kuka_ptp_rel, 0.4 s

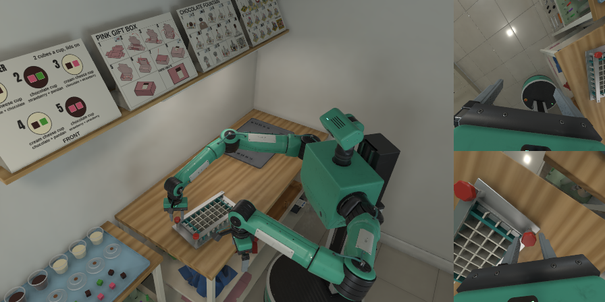R joints 94 20 -109 57 -77 77 134, 766 -176 76, 0 0 -100, 99 -16 0, 40. L joints 117 48 -100 96 -71 98 -132, 587 275 319, 0 0 -100, 0 -100 0, 110. Torso joints 564. Base. Camera 841 994 1329, -21 -78 -59, -97 25 2

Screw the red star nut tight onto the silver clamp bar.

R: PTP_REL {A1 -1.21, A2 0.38, A3 2.66, A4 0.12, A5 -2.49, A6 1.31, A7 -45.57}
